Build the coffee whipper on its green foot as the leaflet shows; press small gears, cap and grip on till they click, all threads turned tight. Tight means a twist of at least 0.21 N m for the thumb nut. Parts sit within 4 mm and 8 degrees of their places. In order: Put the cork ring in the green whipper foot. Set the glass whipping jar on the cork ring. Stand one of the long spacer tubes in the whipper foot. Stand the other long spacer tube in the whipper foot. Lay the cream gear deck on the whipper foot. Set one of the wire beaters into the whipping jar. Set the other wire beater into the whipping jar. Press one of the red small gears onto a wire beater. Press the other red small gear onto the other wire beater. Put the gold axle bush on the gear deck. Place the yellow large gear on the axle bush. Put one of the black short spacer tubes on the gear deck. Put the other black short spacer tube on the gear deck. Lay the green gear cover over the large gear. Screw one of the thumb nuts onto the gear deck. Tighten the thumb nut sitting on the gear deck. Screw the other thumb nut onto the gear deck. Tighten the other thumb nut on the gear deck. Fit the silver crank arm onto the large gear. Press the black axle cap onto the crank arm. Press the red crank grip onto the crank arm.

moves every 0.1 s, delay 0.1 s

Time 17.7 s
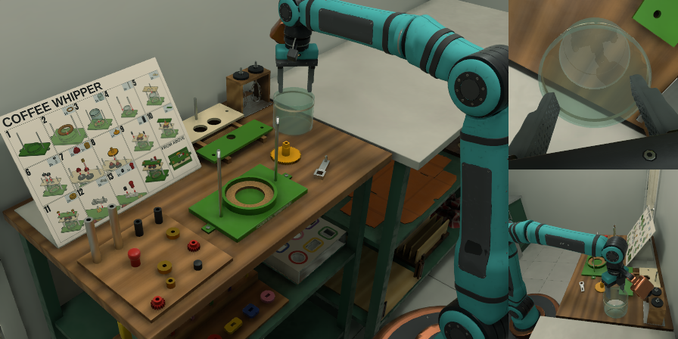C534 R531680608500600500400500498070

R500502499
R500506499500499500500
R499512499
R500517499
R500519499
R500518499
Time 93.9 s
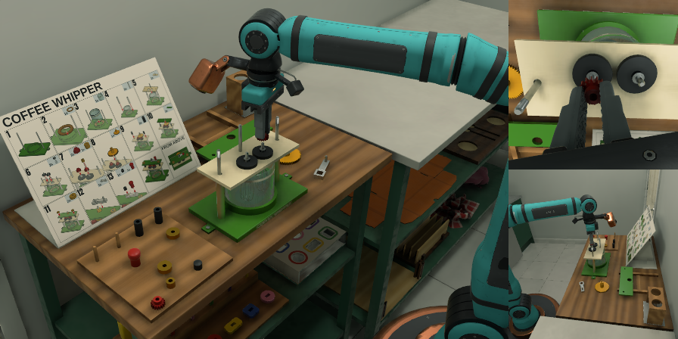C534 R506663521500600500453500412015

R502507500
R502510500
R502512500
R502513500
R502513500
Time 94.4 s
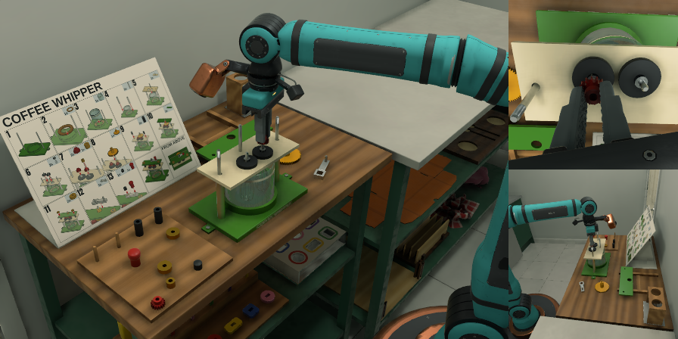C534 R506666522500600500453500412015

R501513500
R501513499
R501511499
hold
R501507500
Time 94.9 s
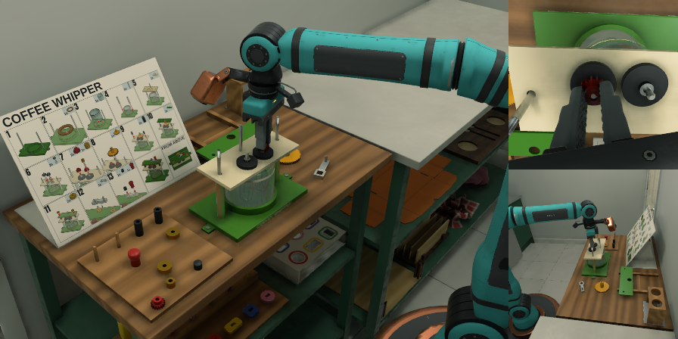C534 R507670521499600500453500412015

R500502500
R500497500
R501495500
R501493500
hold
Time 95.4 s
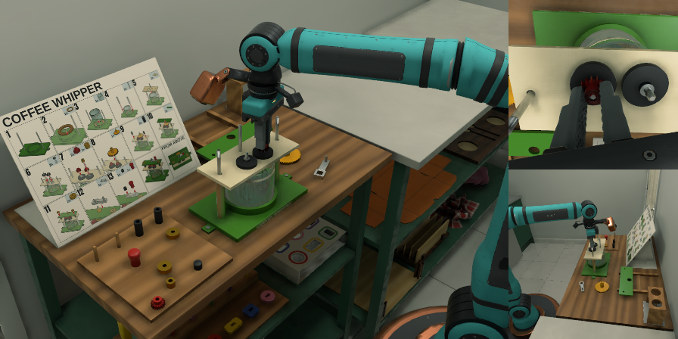C534 R506670522500600500453500412015

hold
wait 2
R501499499
R502500499
R502502499
R502503500500500500513
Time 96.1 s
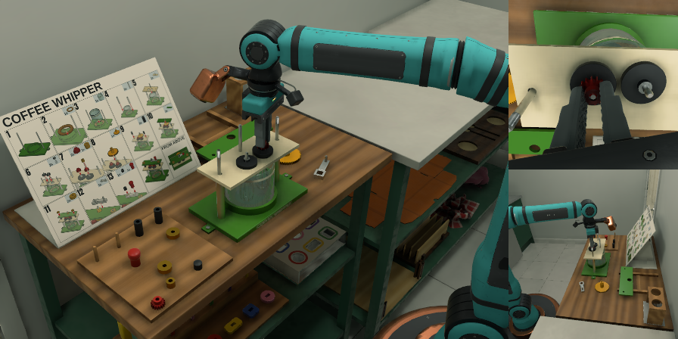C534 R506669522500600500453500412015

R501502500
hold
hold
R501498500
R501493500
R501486499
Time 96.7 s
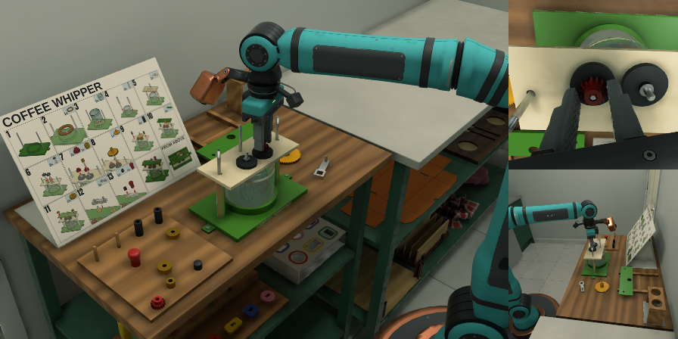C534 R506669522500600500453500412028

R500476497
R498469493500500500503
R493469485
R487476475
R479491463
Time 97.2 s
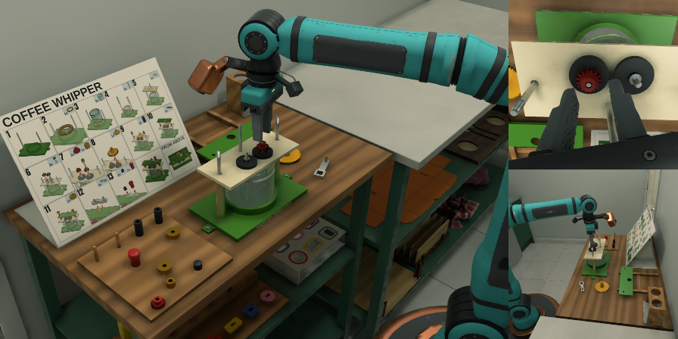C534 R505660519500600500453500412031

R473506453
R469517446
R467522442
R467524440
R466525440
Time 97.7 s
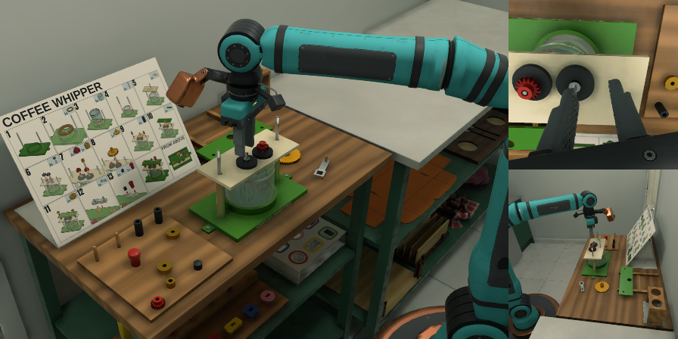C534 R493664501500600501453501412031

R466526440
R466526440
R466527441
R467528441
R467529441
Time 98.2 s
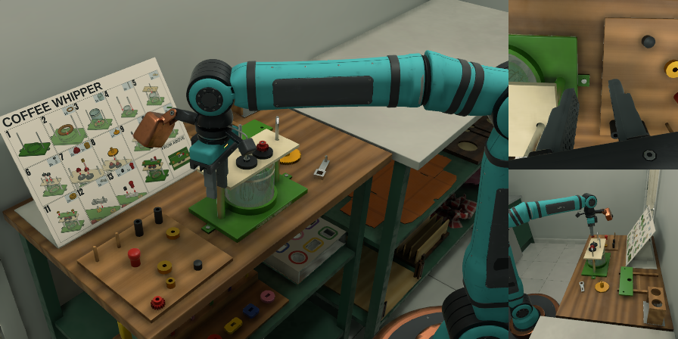C534 R479674478500600501453501412031

R467529441
R467529441
R467529442
R467529443
R468529445
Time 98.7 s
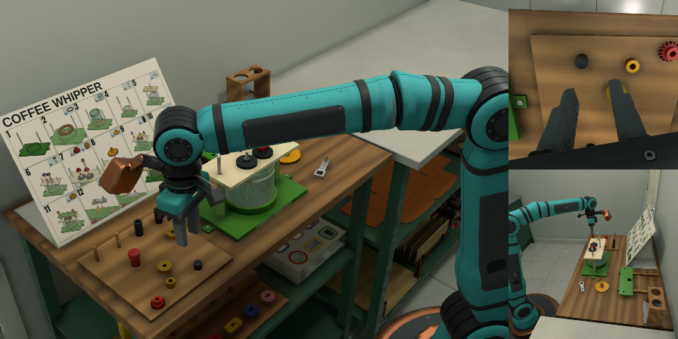C534 R466686456500600501453501412031

R472527451
R478525459
R485519472
R491515482
hold
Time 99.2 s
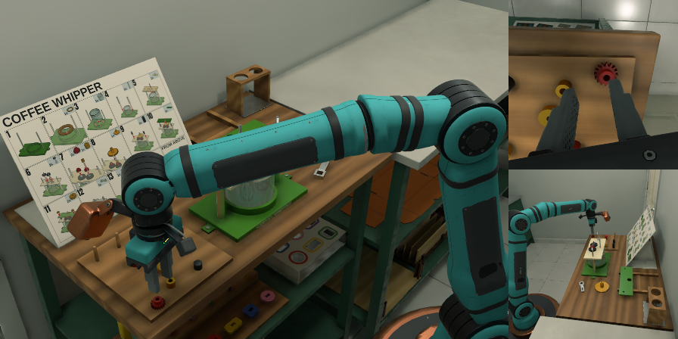C534 R455696439500600500453500412031

R499504496
hold
hold
hold
hold
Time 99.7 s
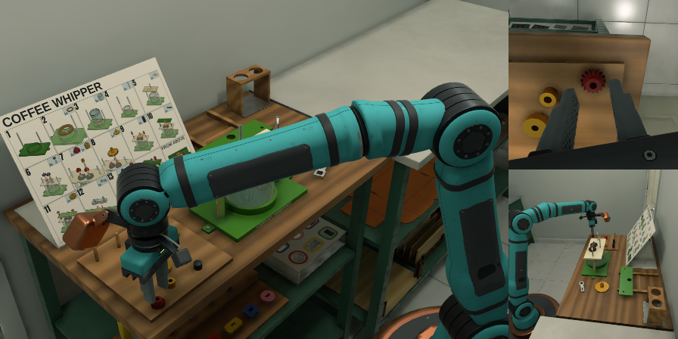C534 R454698438500600500453500412031

R501503500
R501507500
R501512500
R501514500
R501511499
R501507499
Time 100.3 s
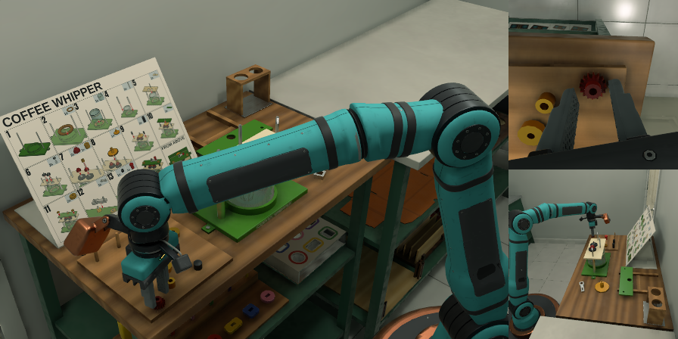C534 R454703438500600500453500412031

hold
hold
hold
R502499500500500500477
hold
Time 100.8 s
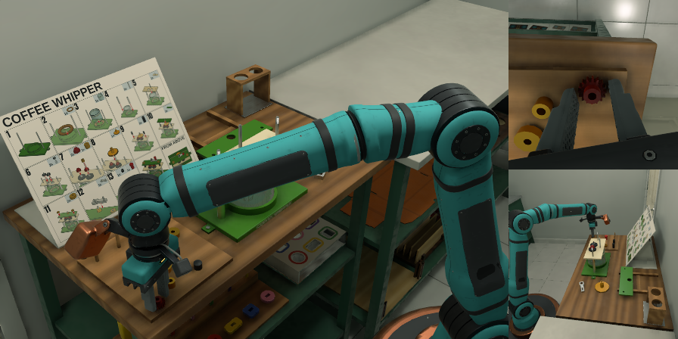C534 R454704438500600500453500412023

hold
hold
R502496501
R503492504
R507486510
R512478519
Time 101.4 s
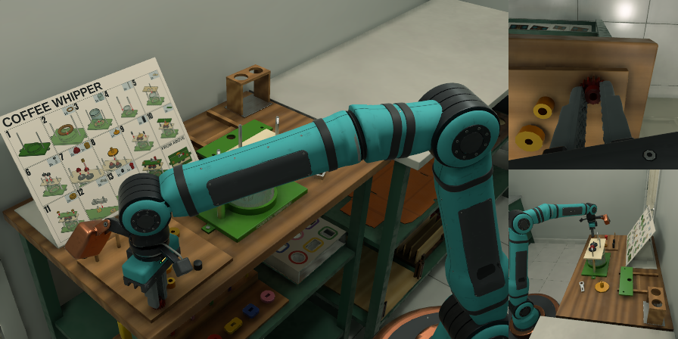C534 R455703438500600500453500412015

R518472531
R524467542
R529464549
R531463553
R532463555
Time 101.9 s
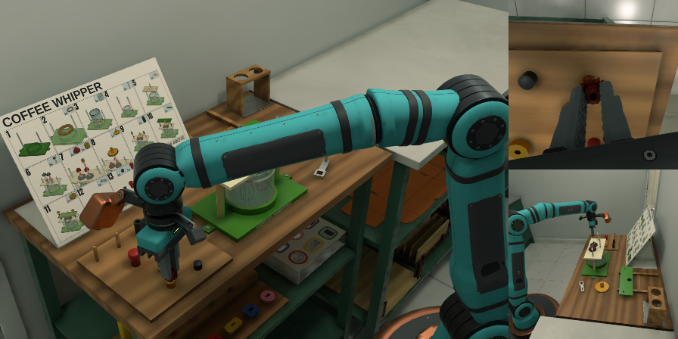C534 R462692452500600499453499412015

R533464556
R533464556
R533464556
R533464556
R533465557
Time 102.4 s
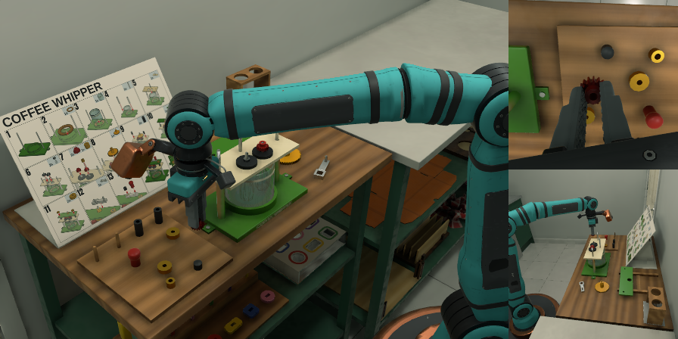C534 R475679473500600499453499412015

R534467557
R534469558
R534471558
R534473559
R532477554
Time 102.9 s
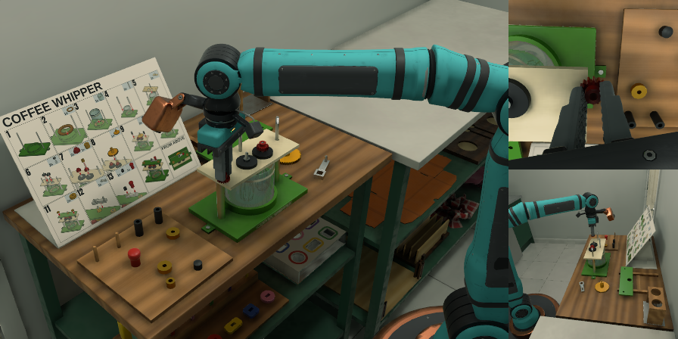C534 R488667495500600499453499412015

R528483547
R521490535
R514497523
R508501513
hold
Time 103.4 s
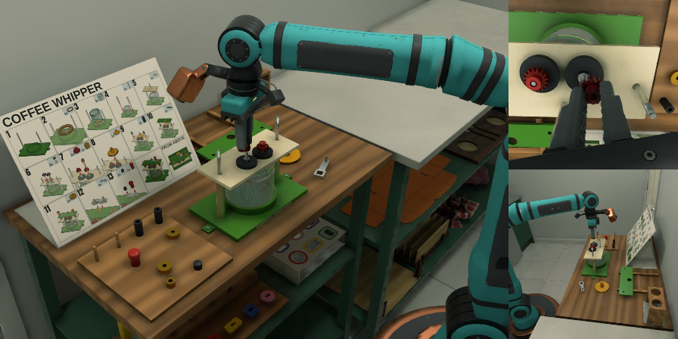C534 R497662511500600500452500412015

hold
hold
hold
R502501500
R502503500
R502507501
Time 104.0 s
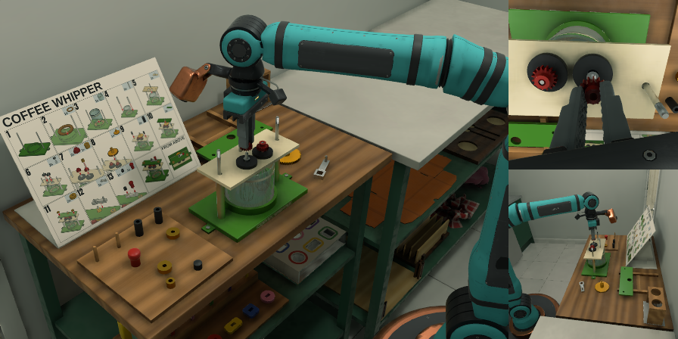C534 R497663512500600500453500412015

R502510501
R502512500
R502513500
R502513500
R501513500
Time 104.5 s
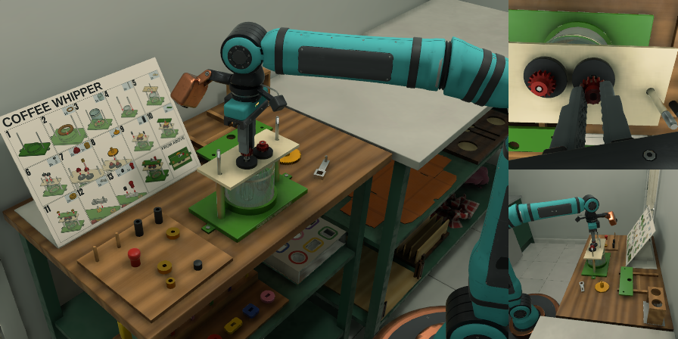C534 R497667512500600500453500412015

R501512500
R501511499
hold
R501507500
R501502501
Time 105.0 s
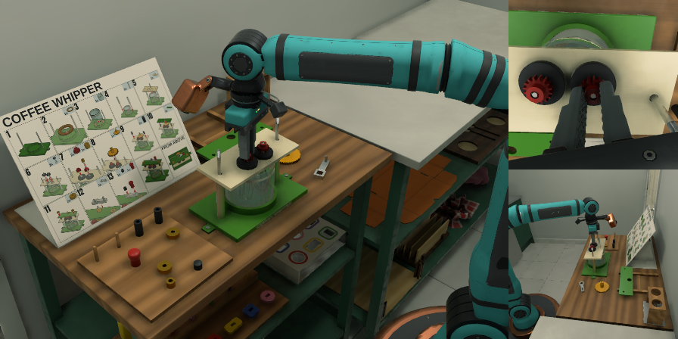C534 R498670512500600500453500412015

R501497501
R501495500
R501494500
hold
hold
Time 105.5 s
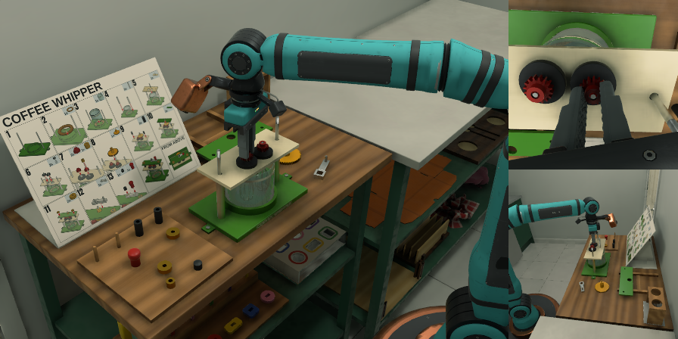C534 R497669512500600500453500412015

hold
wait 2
R502500500
R502501500
R501502500500500500513
R501502500
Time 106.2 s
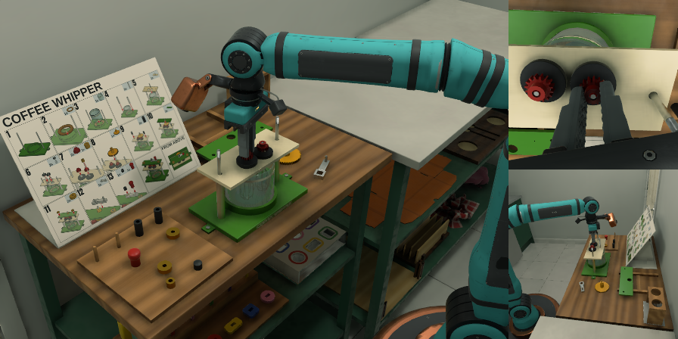C534 R497669512500600500453500412015

hold
hold
R502498499
R502493499
R501486499
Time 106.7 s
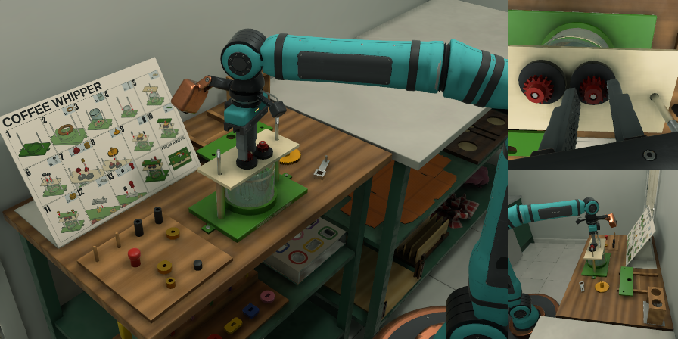C534 R497669512500600500453500412028

R500476498
R498470494500501500506
R493471485500502500500
R487480475500503500500
R480497464500504500500
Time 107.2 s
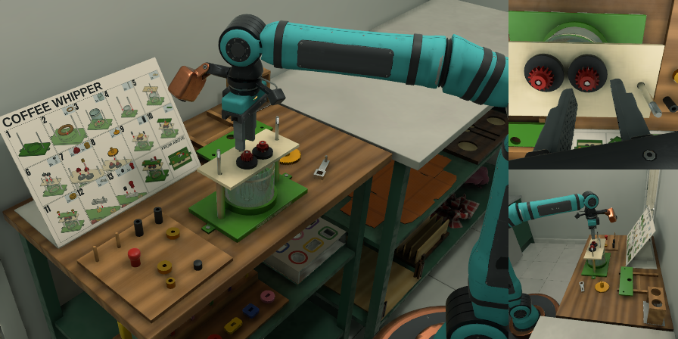C534 R495660508500600500451500413034

R474512455500505500500
R471523448500506500500
R469529445500507501500
R469532444500507501500
R469533444499507501500
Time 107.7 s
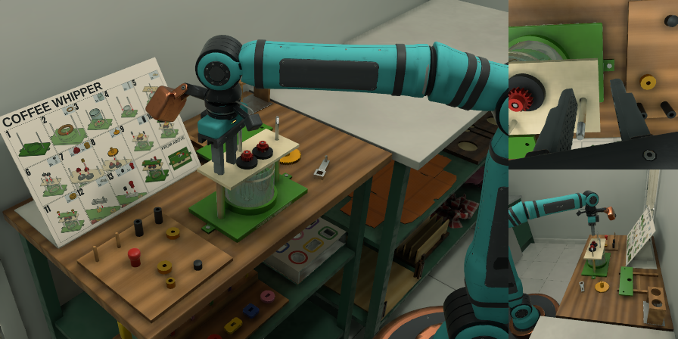C534 R483668490500600501444501417034

R469534444499507500500
R469536445499507500500
R470537445499506500500
R470538446500506501500
R470537447500506501500
